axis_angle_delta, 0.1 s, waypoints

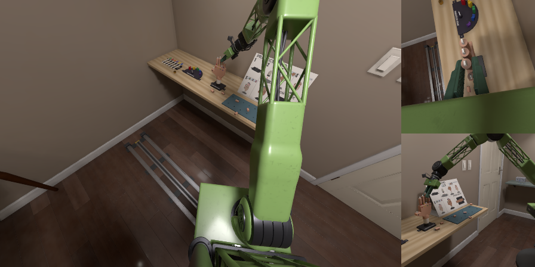R 1044 168 223, 38 54 -76, 80 -60 -2, 17. Base. Camera 12 203 725, 57 7 -82, 12 -99 0

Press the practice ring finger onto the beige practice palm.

position: 0.0 0.0 -0.2; rotation: -0.50 -0.33 -0.80 0.6; gripper: 0.0
base: 0.0 0.0 0.0
